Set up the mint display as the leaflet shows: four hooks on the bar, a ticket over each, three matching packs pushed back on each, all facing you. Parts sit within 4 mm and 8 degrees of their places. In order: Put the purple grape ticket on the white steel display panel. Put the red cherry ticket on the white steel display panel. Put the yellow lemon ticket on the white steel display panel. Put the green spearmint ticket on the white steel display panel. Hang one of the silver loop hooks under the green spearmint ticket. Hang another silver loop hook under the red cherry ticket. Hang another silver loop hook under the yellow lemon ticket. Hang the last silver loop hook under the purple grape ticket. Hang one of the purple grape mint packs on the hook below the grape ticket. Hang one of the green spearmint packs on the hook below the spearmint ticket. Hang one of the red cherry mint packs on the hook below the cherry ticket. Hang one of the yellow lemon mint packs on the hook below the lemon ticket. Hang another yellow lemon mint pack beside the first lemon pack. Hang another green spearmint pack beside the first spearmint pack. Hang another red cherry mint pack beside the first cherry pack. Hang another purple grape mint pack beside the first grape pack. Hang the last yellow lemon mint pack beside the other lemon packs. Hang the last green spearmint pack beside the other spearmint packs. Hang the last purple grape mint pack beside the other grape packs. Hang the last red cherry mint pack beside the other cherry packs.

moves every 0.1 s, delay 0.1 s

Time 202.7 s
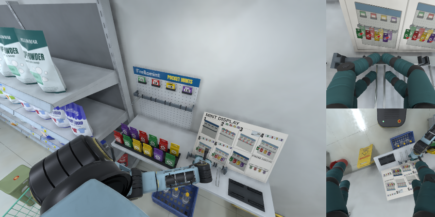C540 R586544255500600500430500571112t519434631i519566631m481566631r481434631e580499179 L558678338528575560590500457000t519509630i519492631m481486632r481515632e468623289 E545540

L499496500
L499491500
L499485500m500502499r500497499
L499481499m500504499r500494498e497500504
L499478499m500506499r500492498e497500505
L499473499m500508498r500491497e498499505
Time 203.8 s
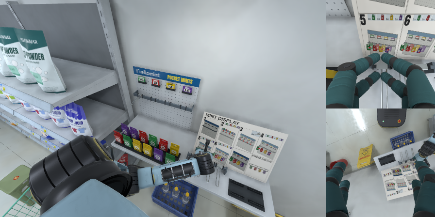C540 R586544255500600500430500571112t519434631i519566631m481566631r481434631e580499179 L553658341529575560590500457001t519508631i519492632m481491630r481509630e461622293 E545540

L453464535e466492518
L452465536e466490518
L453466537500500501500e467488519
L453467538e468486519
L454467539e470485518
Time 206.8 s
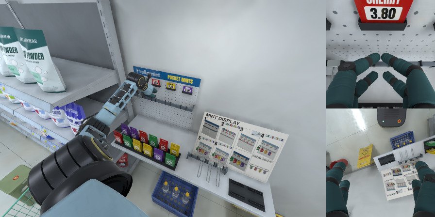C540 R586543255500600500430500571112t519434631i519566631m481566631r481434631e580499179 L481613421528577558590500457001t519508631i519492632m481488631r481512631e432593324 E545540

hold
L500499498
hold
hold
L510499484500500498500
L521500470499500496500
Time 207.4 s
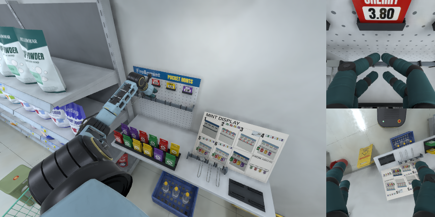C540 R586543255500600500430500571112t519434631i519566631m481566631r481434631e581499179 L482613420528577558590500457001t519508631i519492632m481488631r481512631e432594324 E545540

L531501456499499493500
L537502449498500492500
L539504446498500491500e499521479
L540507445497500491500e501520479
L540512446497500491500e502521477
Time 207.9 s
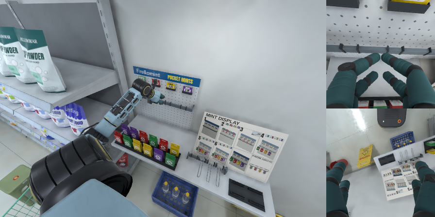C540 R586543255500600500430500571112t519434631i519566631m481566631r481434631e580499179 L497615401535575556590489457001t519508631i519492632m481488631r481512631e431602315 E545540

L539515446497500491500
L539519446497501492500
L538521447498501492500
L538525448498501492500
L537528449498500492500e508519469
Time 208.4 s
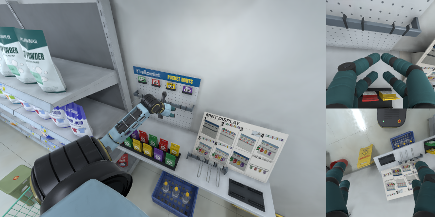C540 R586543255500600500430500571112t519434631i519566631m481566631r481434631e580499179 L513623379544572554588478458001t519508631i519492632m481488631r481512631e434612304 E545540

L536531451497500492500e508518469
L535533452498500492500e509516467
L534535453498501492500e510516465
L533537454498501492500e511514464
L532539455498501493500e512513464
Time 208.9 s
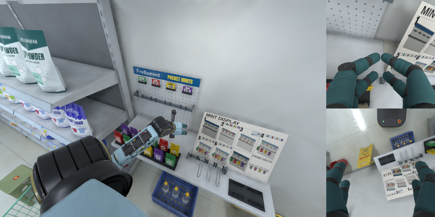C540 R586543255500600500430500571112t519434631i519566631m481566631r481434631e580499179 L528637359552568552585467459001t519508631i519492632m481488631r481512631e437619290 E545540

L531541456498500493500e513511464
L530543457498500493500e513509464
L529544458498500493500e515507465
L528545459498500494500e516505466
L528545460499500494500
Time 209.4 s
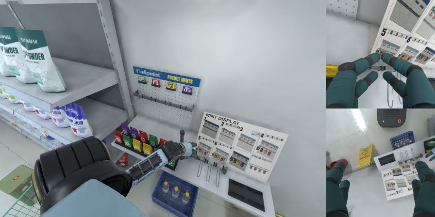C540 R586543255500600500430500571112t519434631i519566631m481566631r481434631e580499180 L541655342558564550581458460001t519508631i519492632m481488631r481512631e443623275 E545540

L525541464499501494500
L520534470499501495500
L512521481
L505511490
hold
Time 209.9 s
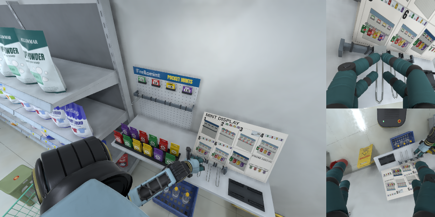C540 R586544255500600500430500571112t519434631i519566631m481566631r481434631e580499180 L549668331562561549578453460001t519508631i519492632m481488631r481512631e449624266 E545540

hold
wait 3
L499499500
L498499501
hold
L498499501
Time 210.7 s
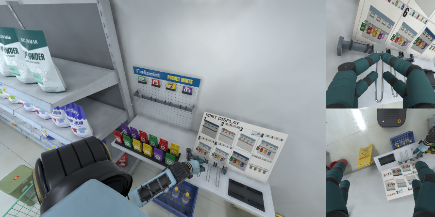C540 R586544255500600500430500571112t519434631i519566631m481566631r481434631e580499180 L549668331562561549578453460001t519508631i519492632m481488631r481512631e449624266 E545540

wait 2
L499500500
hold
Lm500495500r500505500
hold
Lm500495500r500505500
Lm500494500r500506500
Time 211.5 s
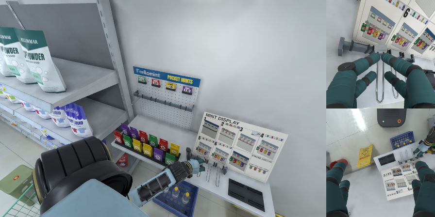C540 R586544255500600500430500571112t519434631i519566631m481566631r481434631e580499180 L549669331562561549578453460001t519508631i519492632m481484631r481516631e449624266 E545540

Lr500505500
hold
hold
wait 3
L504502507501500499500
L509506514
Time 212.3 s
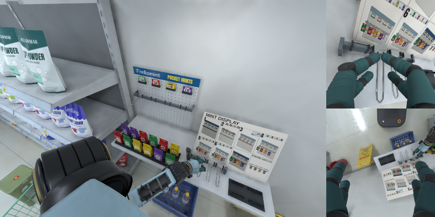C540 R586544255500600500430500571112t519434631i519566631m481566631r481434631e580499180 L549669332562561549578453460001t519508631i519492632m481479631r481521631e449624266 E545540

L513509519502500498500
L514510518
L513510513e515502512
L510509507e512502509
L506506503e508501505
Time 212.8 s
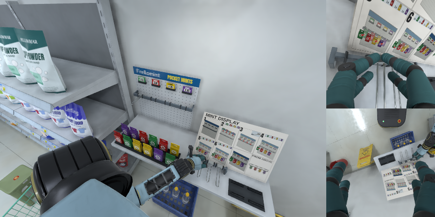C540 R586544255500600500430500571112t519434631i519566631m481566631r481434631e580499179 L555673338563559550577452459001t519508631i519492632m481479631r481521631e456625271 E545540

Le504501502
L500501500
hold
hold
hold
Lm500505501r500495501
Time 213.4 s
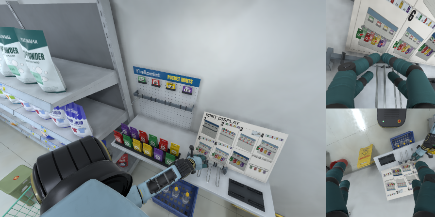C540 R586543255500600500430500571112t519434631i519566631m481566631r481434631e580499179 L555674338563559550577452459001t519508631i519492632m481479631r481521631e457625272 E545540

hold
Lm500505500
Lm500506499r500494499
hold
Lm500505499r500492498
Lm500507499r500492498
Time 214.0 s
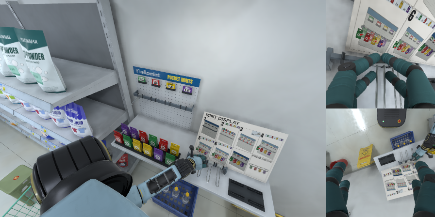C540 R586543255500600500430500571112t519434631i519566631m481566631r481434631e580499180 L555674338563559550577452459001t519508631i519492632m481485632r481516632e457625272 E545540

Lr500492498
Lm500508498r500491498
Lm500510497r500490497
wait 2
L499494500
L499488500
L499484500
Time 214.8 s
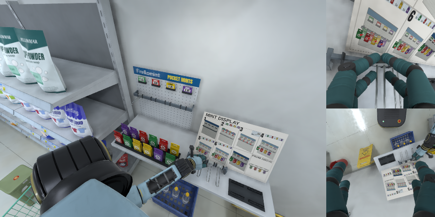C540 R586543255500600500430500571112t519434631i519566631m481566631r481434631e580499180 L555672339563559550578452459001t519508631i519492632m481485632r481515632e456625272 E545540

L499481499501500501500e498499501
L499475499501499504500e500500501
L500468499502499507500
L500464500502499509500
L500466500502500509500
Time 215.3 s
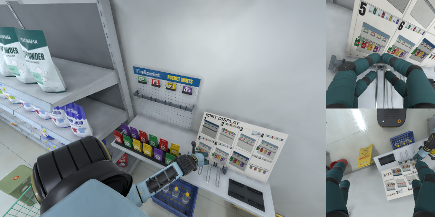C540 R586543255500600500430500571112t519434631i519566631m481566631r481434631e580499179 L555662338559562551581458459000t519508631i519492632m481485632r481515632e456625272 E545540

L500475500501500507500
hold
hold
hold
hold
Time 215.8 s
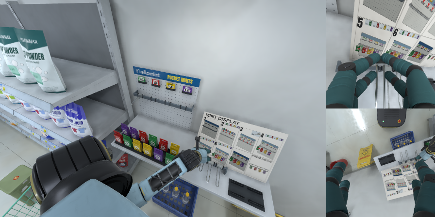C540 R586543255500600500430500571112t519434631i519566631m481566631r481434631e580499179 L555656338555566552583463459000t519508631i519492632m481485632r481515632e458625272 E545540

L485496510501500501500
L471492521501500503500e480498516
L456488532502500505500e471497523
L449486539501500507500e468494527
L447484542501500507500e469493528
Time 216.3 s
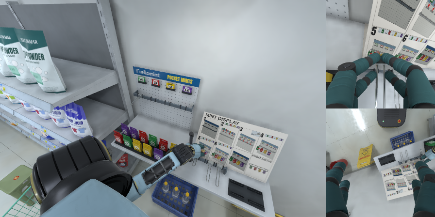C540 R586543255500600500430500571112t519434631i519566631m481566631r481434631e580499179 L543653347552567553585468458000t519508631i519492632m481485632r481515632e450624278 E545540

L447481543501500507500e470490528
L449479544502500507500e472489529
L450477544502500507500e474487529
L451476545502500507500e476485530
L452474545502499507500e478484530
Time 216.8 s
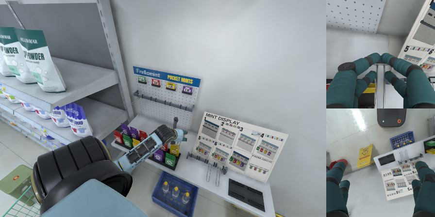C540 R586543255500600500430500571112t519434631i519566631m481566631r481434631e580499179 L522645366545571554587477457000t519508631i519492632m481485632r481515632e438619290 E545540

L454472545502499507500e481482530
L455470546502499507500
L457469546501500507500
L457468546501500507500
L459467546501500506500
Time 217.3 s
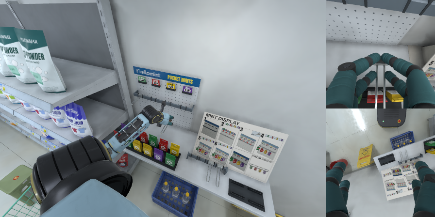C540 R586543255500600500430500571112t519434631i519566631m481566631r481434631e581499179 L504633386538574556589487457000t519508631i519492632m481485632r481515632e431612302 E545540

L460466546502499506500e491476531
L461464547502499506500
L462463547502499506500
L463463547501500506500
L465465546502500506500
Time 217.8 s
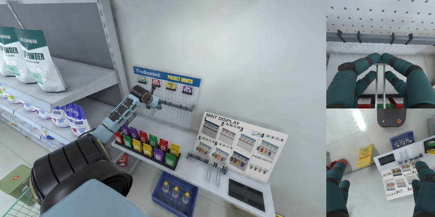C540 R586543255500600500430500571112t519434631i519566631m481566631r481434631e581499179 L487619406531576557590495457000t519508631i519492632m481485632r481515632e429601315 E545540

L475476544
L487489539501499503500
L496497526501499502500
hold
hold
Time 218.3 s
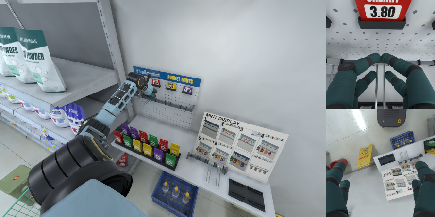C540 R586543255500600500430500571112t519434631i519566631m481566631r481434631e581499179 L481613421527577557590500457000t519508631i519492632m481485632r481515632e433593324 E545540

L500499499
hold
hold
L501504498
L502508497
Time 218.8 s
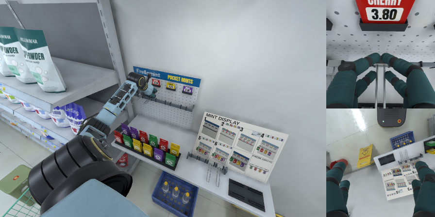C540 R586543255500600500430500571112t519434631i519566631m481566631r481434631e581499179 L481614422527577558591500458000t519508631i519492632m481485632r481515632e433594324 E545540

L502512496
L501513497
L501513497
L500513498
L500514499
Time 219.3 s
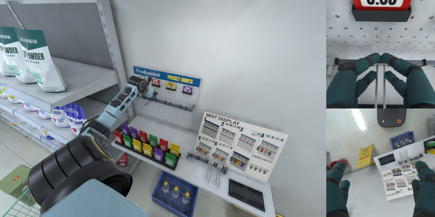C540 R586543255500600500430500571112t519434631i519566631m481566631r481434631e581499179 L482619421527577558591500458000t519508631i519492632m481485632r481515632e433596323 E545540

L500513499
hold
L500504498
hold
Li500500499m500503498r500495498
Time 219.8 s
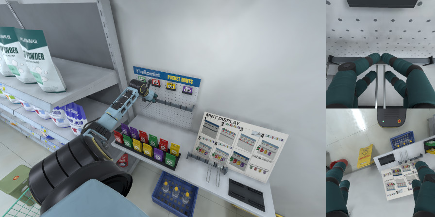C540 R586543255500600500430500571112t519434631i519566631m481566631r481434631e581499179 L481623421527577558591500458000t519508631i519492631m481485632r481515632e433597322 E545540

Lm500504498r500494498
hold
Li500500499m500496499r500503499
Lm500495500r500504499
Lt499499501i500501500m500494500r500504499
Li500500501r500505500
Lm500499501r500502501
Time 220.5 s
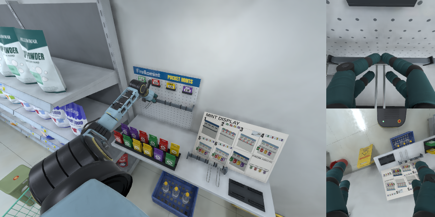C540 R586543255500600500430500571112t519434631i519566631m481566631r481434631e581499179 L482623421527577558591500458000t519508631i519492630m481480632r481519631e433597322 E545540

Lm500501501
hold
Lt499501500
Lt500501499m500501500r500499500
Lt500502499
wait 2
Lt500500501
hold
L500497498t500499501i500499501
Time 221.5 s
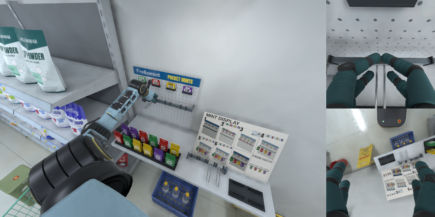C540 R586543255500600500430500571112t519434631i519566631m481566631r481434631e581499179 L481623421527577558591500458000t519509631i519492631m481480633r481520632e433597322 E545540

L498488495501500499500t500498500e493496499
L496476489503500499500t500498500
L496466476t500499500i500500499r500501500
L500464463i500501499m500499499r500501499
L514477454t500501500
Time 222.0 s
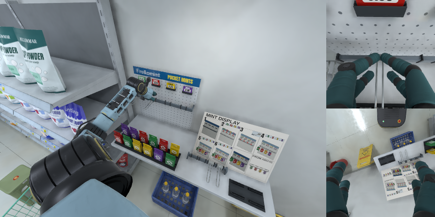C540 R586543255500600500430500571112t519434631i519566631m481566631r481434631e581499179 L481614415528575560591500458000t519507631i519491631m481480633r481520632e428597318 E545540

L530494450500501500500m500499499r500501499
L542509450m500499499
L548516450e507516488
L549518451e509515490
L548520450e511515491
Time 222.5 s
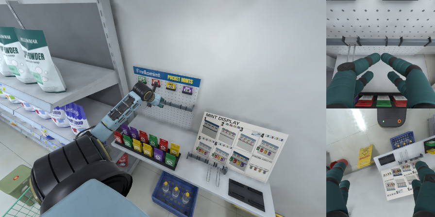C540 R586544255500600500430500571112t519434631i519566631m481566631r481434631e580499179 L496616395528575560590501457000t519508631i519492631m481479631r481521631e428603313 E545540

L547521451e515516491
L546523451e518518491
L546525452e521518490
L546527453e523519489
L545528453e525519487
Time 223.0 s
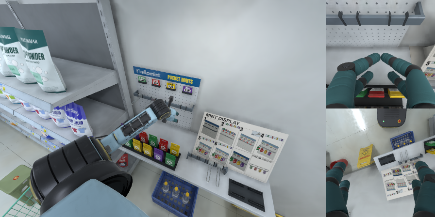C540 R586543255500600500430500571112t519434631i519566631m481566631r481434631e580499179 L516626375528575560590501457000t519508631i519492631m481479631r481521631e436610309 E545540

L545529454e527519486
L544531454e528518484
L543533455e529517483
L543534455e530516481
L542535456e530515480
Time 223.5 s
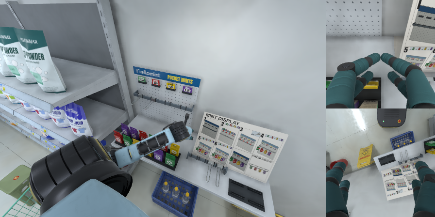C540 R586543255500600500430500571112t519434631i519566631m481566631r481434631e580499179 L534640356528575560590501457000t519508631i519492631m481479631r481521631e448618302 E545540

L541536457e531513479
L541538457e531511478
L540538457e532509478
L540540458e532507478
L539540458e533505479
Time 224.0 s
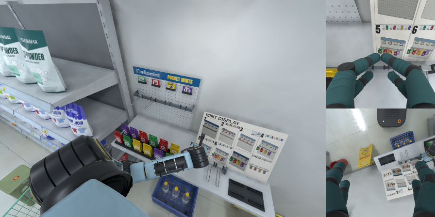C540 R586544255500600500430500571112t519434631i519566631m481566631r481434631e580499179 L551656339528575560590501457000t519508631i519492631m481479631r481521631e461622293 E545540

L538540460e534503480
L534536464e532501482
L528530470e528499485
L517519480
L507510490
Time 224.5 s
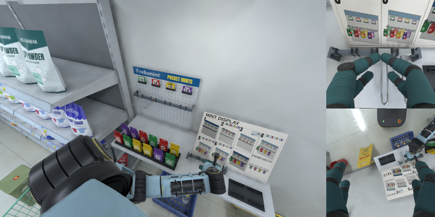C540 R586544255500600500430500571112t519434631i519566631m481566631r481434631e580499179 L565670325528575561590501457000t519508631i519492631m481479631r481521631e473623286 E545540

hold
hold
hold
hold
L502504508
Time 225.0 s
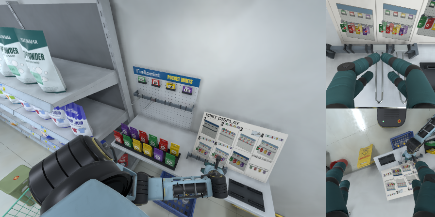C540 R586544255500600500430500571112t519434631i519566631m481566631r481434631e580499179 L566671324528575560590500457000t519508631i519492631m481479631r481521631e474623285 E545540

L506508516
L508511521
L508513520
L505513515
L503512510
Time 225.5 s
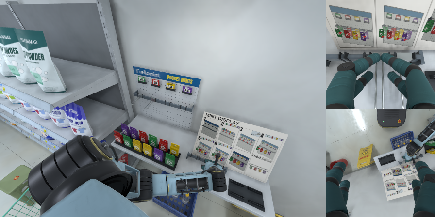C540 R586544255500600500430500571112t519434631i519566631m481566631r481434631e580499179 L569676331528575560590501457000t519508631i519492631m481479631r481521631e478621288 E545540

L500508504
hold
L499501500
hold
hold
Lt500500499
